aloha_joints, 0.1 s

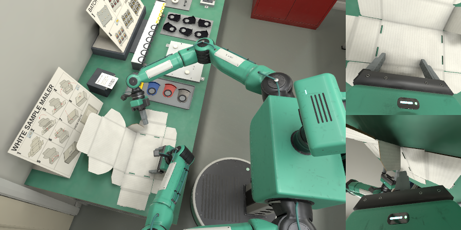R joints 67 45 -81 75 131 -80 25, 595 -206 63, -35 73 -59, -25 -68 -69, 0. L joints 84 13 -115 113 34 -77 109, 524 -29 19, 61 -8 -79, -12 -99 0, 99. Torso joints 617. Base. Camera 426 306 1143, 3 -47 -88, -99 -11 2
[1.462, 0.229, -2.015, 1.964, 0.593, -1.345, 1.908, 0.90, 1.173, 0.788, -1.420, 1.307, 2.289, -1.395, 0.432, 0.00, 0.617, 0.000, 0.000, 0.000]

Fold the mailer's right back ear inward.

[1.472, 0.242, -2.009, 1.916, 0.634, -1.296, 1.854, 0.90, 1.209, 0.760, -1.439, 1.322, 2.212, -1.426, 0.358, 0.00, 0.614, 0.000, 0.000, 0.000]
